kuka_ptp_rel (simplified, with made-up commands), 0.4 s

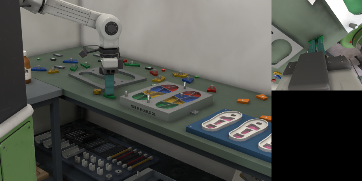R joints -59 64 120 102 -57 -70 8, 664 -10 25, 0 0 -100, -90 -43 0, 10. Torso joints 467. Base. Camera -705 -481 531, 91 25 -33, 27 -96 1

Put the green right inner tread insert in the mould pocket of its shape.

PTP_REL {A1 1.66, A2 3.72, A3 -2.37, A4 7.27, A5 -2.28, A6 -3.98, A7 0.75}
GRIP(0.0)
